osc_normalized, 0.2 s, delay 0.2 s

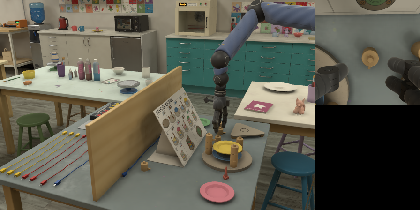R 636 -230 97, 0 0 -100, -8 -100 0, 56, tips 0 -40 177, 15 39 178, -15 39 178. Base. Camera 311 1338 786, 37 -86 -34, -92 -39 -2

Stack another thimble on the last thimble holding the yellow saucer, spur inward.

[0.013, -0.012, -0.137, 0.001, 0.001, 0.014, 0.40, 0.000, 0.016, 0.000, 0.000, -0.016, 0.000, 0.000, -0.016, 0.000, 0.000, 0.000, 0.000]
